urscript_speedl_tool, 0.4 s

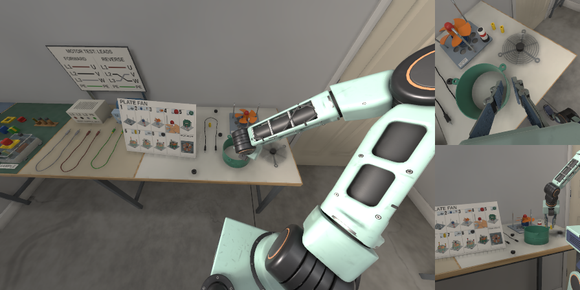R 168 590 411, 31 85 43, 82 0 -58, 26. Base. Camera 709, 0 79 62, 100 0 0

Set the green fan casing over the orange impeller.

speedl(in_tool([-0.007, -0.012, 0.078, 0.01, -0.03, 0.00]), a=5)
rq_move(207)
set_base([0.000, 0.000, 0.000])
